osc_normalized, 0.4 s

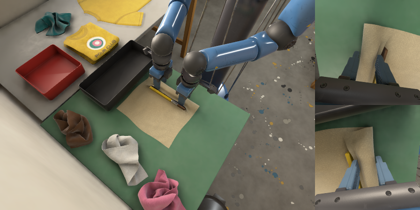R 376 -111 830, 0 0 -100, -100 1 0, 38. L 377 21 830, 1 0 -100, 100 -1 1, 37. Base. Camera 763 158 1503, -38 -28 -88, -60 80 1

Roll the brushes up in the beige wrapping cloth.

[0.000, 0.000, -0.003, 0.000, 0.000, 0.000, 0.28, 0.000, 0.000, -0.003, 0.000, 0.000, 0.000, 0.29, 0.000, 0.000, 0.000]
